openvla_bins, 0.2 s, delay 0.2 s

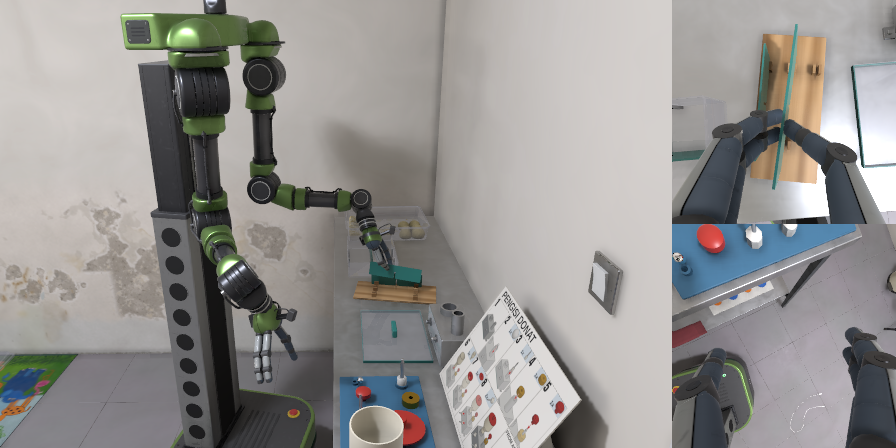R -135 338 1241, 26 97 0, -37 10 -92, 126, tips 0 -75 146, 12 74 147, -12 74 147. L 174 143 1783, 44 85 30, -18 41 -90, 0, tips 0 6 144, 12 -8 146, -12 -7 147. Base. Camera 1672, -1 -93 -36

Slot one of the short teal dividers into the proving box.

128 128 128 128 128 128 255 128 128 128 128 128 128 128 128 128 117 116 159 130 122 126 1 128 128 128 128 128 128 128 129 127 128 128 128
